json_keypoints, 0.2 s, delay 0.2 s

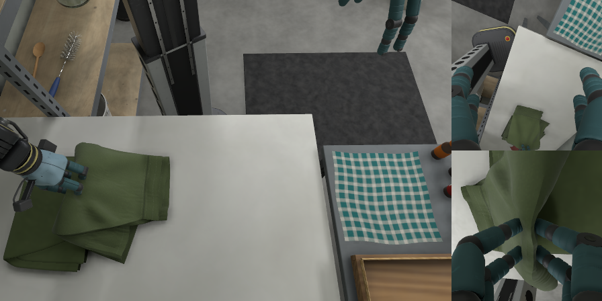R 237 -396 154, 11 16 -98, -57 -80 -19, 6, tips 19 -10 128, 19 12 126, -19 14 130, -19 -9 128. L 344 259 396, -2 -10 -100, 99 -15 0, 112, tips 18 66 131, 19 -67 131, -19 -66 131, -19 66 131. Base. Camera 587 -198 790, -35 20 -91, 51 86 0
{"right": {"points": [223.5, -414.6, 271.8, 244.5, -385.4, 156.6, 229.6, -406.0, 151.6], "thumb": [18.6, -9.6, 128.3], "index": [18.6, 12.4, 126.5], "middle": [-18.6, 13.6, 129.5], "ring": [-18.6, -9.0, 128.5]}, "left": {"points": [346.1, 271.0, 515.1, 409.0, 249.6, 395.4, 278.7, 269.1, 395.9], "thumb": [18.2, 66.1, 131.4], "index": [18.6, -66.6, 131.4], "middle": [-18.6, -66.4, 131.0], "ring": [-18.6, 66.3, 131.4]}, "base": [0.0, 0.0, 0.000]}

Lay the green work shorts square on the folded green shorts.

{"right": {"points": [203.4, -459.7, 272.5, 221.2, -433.1, 156.4, 210.2, -449.4, 152.7], "thumb": [18.5, 12.8, 114.2], "index": [18.6, -17.1, 108.5], "middle": [-18.6, -23.5, 103.0], "ring": [-18.6, 25.9, 103.3]}, "left": {"points": [346.1, 271.2, 515.1, 408.9, 249.6, 395.4, 278.7, 269.2, 396.0], "thumb": [18.1, 66.1, 131.4], "middle": [-18.6, -65.7, 130.7], "ring": [-18.6, 66.2, 131.5]}}
